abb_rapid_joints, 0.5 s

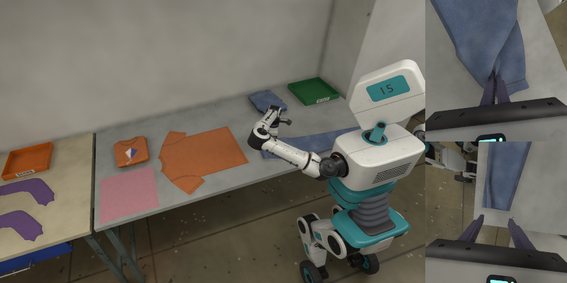R joints 116 74 -93 110 -76 108 -53, 380 -378 923, 1 0 -100, 100 1 1, 71. L joints 119 50 -121 101 107 -79 110, 464 271 820, 0 0 -100, -91 42 0, 7. Torso joints 213. Base. Camera -563 867 1936, 72 -17 -67, -29 -95 -8
T_ROB_R: MoveAbsJ [116.3,74.5,-93.2,109.5,-75.5,108.1,-53.3], vmax, fine, tool0;
T_ROB_R: g_MoveTo 70.7;
T_ROB_L: MoveAbsJ [118.5,49.5,-120.8,101.1,106.6,-79.0,110.3], vmax, fine, tool0;
T_ROB_L: g_MoveTo 7.1;
Set_torso [213.0];
Set_base [0.0,0.0,0.0];

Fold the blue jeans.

T_ROB_L: MoveAbsJ [120.1,51.0,-119.6,101.5,107.2,-81.5,105.6], vmax, fine, tool0;
T_ROB_L: g_MoveTo 4.3;
Set_base [0.1,0.0,0.0];
